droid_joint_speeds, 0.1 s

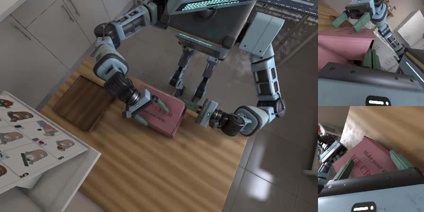R joints 130 22 -82 75 -62 66 7, 604 19 111, 1 68 -73, 69 -53 -49, 107. L joints 73 45 -30 111 -50 52 -29, 492 102 120, 3 -100 1, -89 -2 45, 2. Torso joints 294. Base. Camera 738 159 717, -28 -23 -93, -50 86 -6

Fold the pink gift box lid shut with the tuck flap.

[0.00, 0.00, 0.00, 0.00, 0.00, 0.00, 0.00, 0.03, -0.02, 0.10, -0.07, 0.11, 0.09, -0.10, 0.40, 1.00, 0.000, 0.000, 0.000, 0.00]
